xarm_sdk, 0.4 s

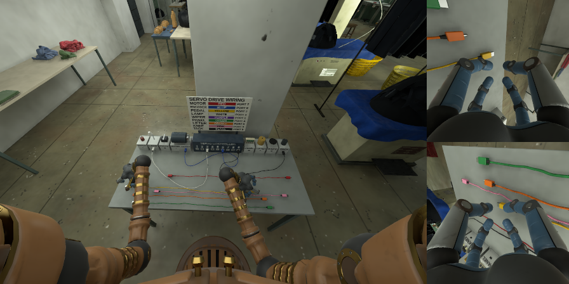R 483 -247 64, 6 -63 -77, 65 61 -45, 39, tips 0 -29 179, 29 0 178, 1 30 178, -29 0 179. L 542 564 78, 3 64 -77, -69 57 45, 39, tips 0 29 179, 29 0 179, 0 -29 179, -29 0 179. Base. Head 0 50. Camera 111 2 973, 64 0 -77, 0 -100 0
right.set_servo_cartesian([482.9, -246.7, 64.0, -149.6, 26.4, 148.0])
right.set_gripper_position(171)
right.move_thumb(0.0, -29.2, 178.9)
right.move_index(29.4, 0.4, 178.4)
right.move_middle(0.5, 29.7, 178.3)
right.move_ring(-29.0, -0.1, 178.9)
left.set_servo_cartesian([541.8, 564.5, 78.1, 149.6, 26.9, -144.6])
left.set_gripper_position(169)
left.move_thumb(0.0, 29.4, 178.8)
left.move_index(28.9, 0.2, 179.1)
left.move_middle(0.4, -29.1, 179.0)
left.move_ring(-29.1, 0.0, 178.9)
base.move(0.0, 0.0, 0.0)
head.move(0.0, 50.0)

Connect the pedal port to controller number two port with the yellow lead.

right.set_servo_cartesian([474.1, -245.2, 37.1, -149.5, 26.7, 150.3])
right.set_gripper_position(173)
right.move_middle(-0.5, 29.7, 179.3)
left.set_servo_cartesian([524.5, 574.0, 61.8, 149.6, 26.9, -145.1])
left.set_gripper_position(171)
